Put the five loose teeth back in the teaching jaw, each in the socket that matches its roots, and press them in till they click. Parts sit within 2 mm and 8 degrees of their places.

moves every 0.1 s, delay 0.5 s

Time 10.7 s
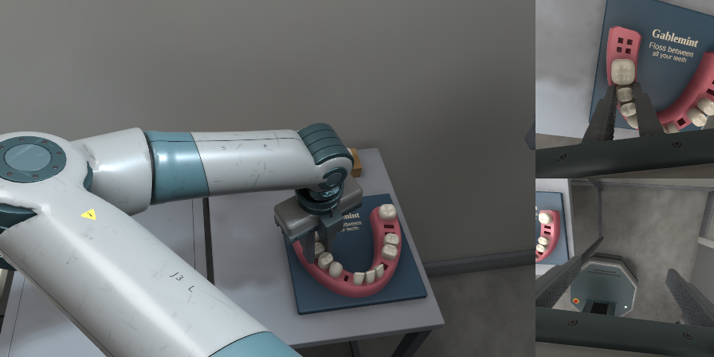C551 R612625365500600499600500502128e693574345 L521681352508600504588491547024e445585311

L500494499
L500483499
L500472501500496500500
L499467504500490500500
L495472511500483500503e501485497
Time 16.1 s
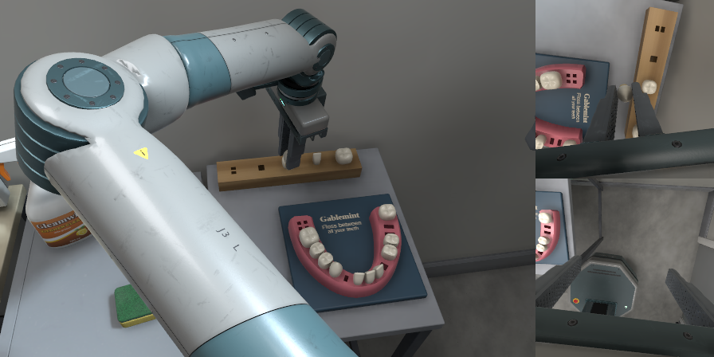C551 R612625365500600499600500502128e693574345 L513662386495600509455490589022e459571321

L545500449499483500500
L543500451499484500500
L540502455499486499500
L531504465499489499500e526496516
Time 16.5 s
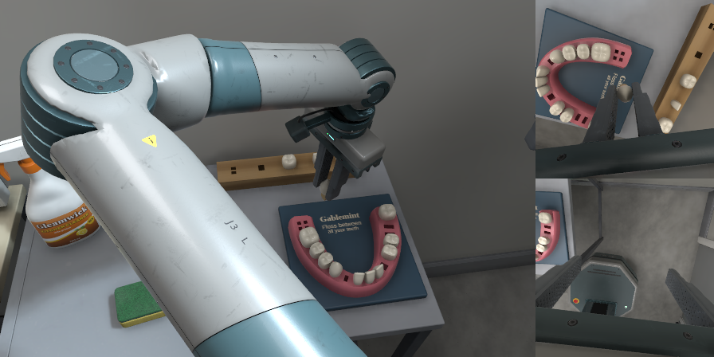C551 R612625365500600499600500502128e693574345 L528662368494600507437491577022e463567323

L522506475500491499500e520498512
L512505486
hold
hold
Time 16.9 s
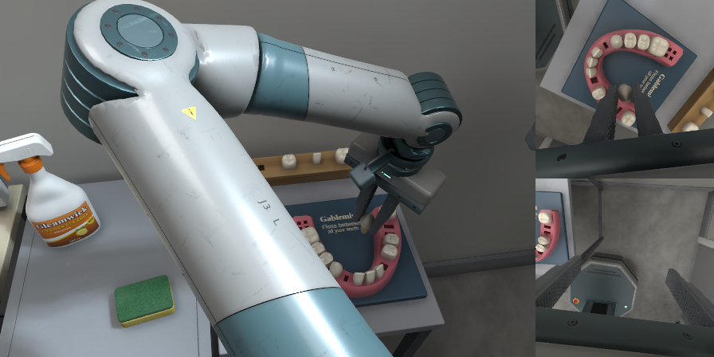C551 R612625365500600499600500502128e693574345 L543663351492600506423490563022e472563329

hold
hold
hold
hold
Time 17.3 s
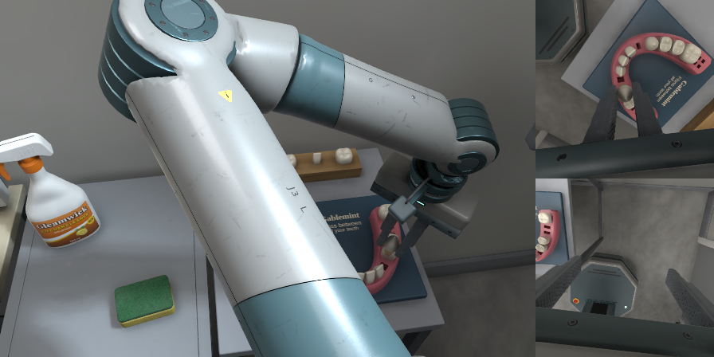C551 R613625365500600499600500502128e693575345 L549664345493600505418491557022e477562332

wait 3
L500509500499500500500
L500519501498500500500
L500527501
L500527500
L500525499
L500521499
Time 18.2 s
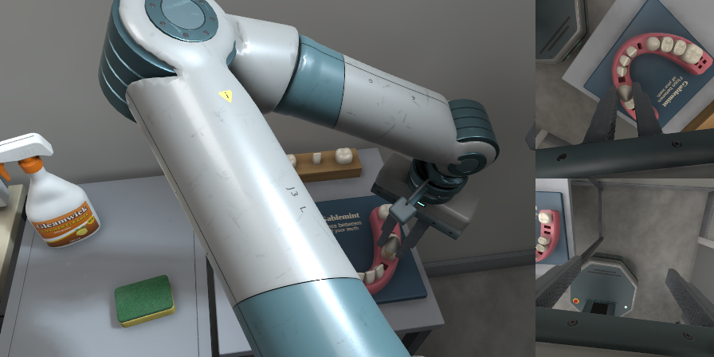C551 R612625365500600499600500502128e693575345 L549665345493600505418491557022e477562332

L500518499
L500515499
L500510499e504506504
hold
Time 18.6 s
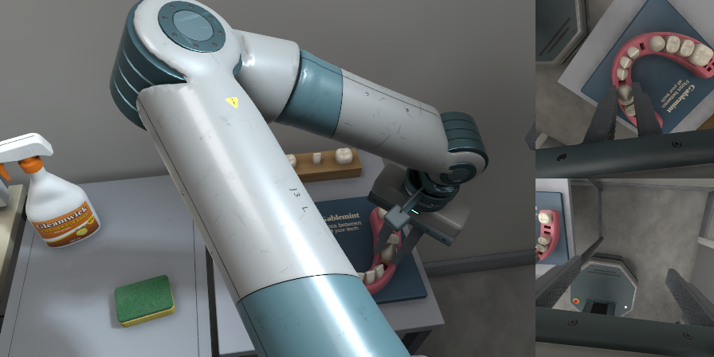C551 R612625365500600499600500502128e693575345 L549674346493600503418492557022e478569335

hold
hold
hold
L499503499500500500490
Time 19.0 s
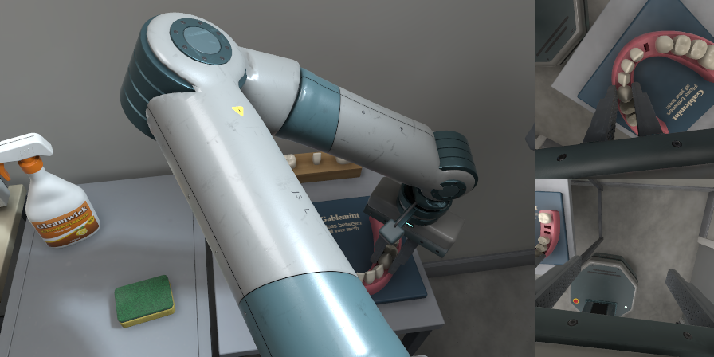C551 R613625365500600499600500502128e693574345 L549680346493600503418492557022e479573337

L499506499500500500490
L499511499500500500490
L500516499
L499517499
L499515499
